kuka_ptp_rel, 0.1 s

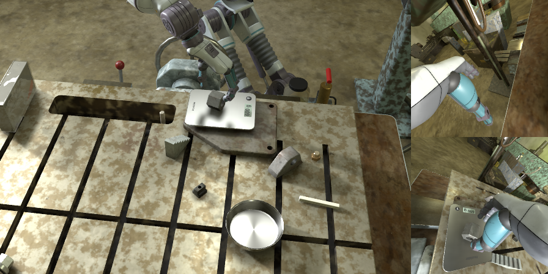R joints 88 131 -57 129 125 -43 -25, 412 -547 122, -1 -1 -100, 94 34 -1, 68, tips 21 14 153, 30 102 155, 6 102 155. L joints 135 23 -71 89 64 -97 60, 832 -21 276, 0 0 -100, -100 0 0, 119, tips 22 14 152, 30 -130 154, 6 -130 154. Torso joints 288. Camera 1250 -1249 1076, -53 42 -73, 62 79 0

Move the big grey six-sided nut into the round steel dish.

R: PTP_REL {A1 0.49, A2 -0.45, A3 -0.97, A4 -0.09, A5 -0.03, A6 -0.09, A7 -1.32}
R: GRIP(68.2)
L: PTP_REL {A1 0.00, A2 -0.05, A3 -0.02, A4 -0.06, A5 -0.02, A6 0.01, A7 -0.01}
